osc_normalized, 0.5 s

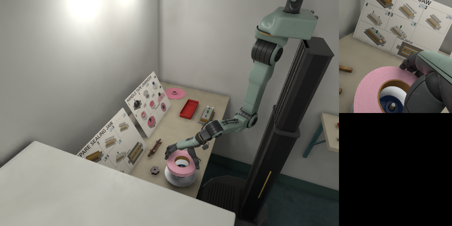R 374 357 117, 3 29 -96, 100 -9 0, 115, tips 20 -30 138, 27 141 139, 5 142 140, -17 136 140. Camera 220 1140 1052, 22 -76 -61, -95 -30 3

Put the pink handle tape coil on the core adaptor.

[0.001, -0.004, -0.105, -0.019, 0.001, -0.014, -1.00, 0.000, 0.000, 0.000, 0.000, 0.000, 0.000, 0.000, 0.000, 0.000, 0.000, 0.000, 0.000]
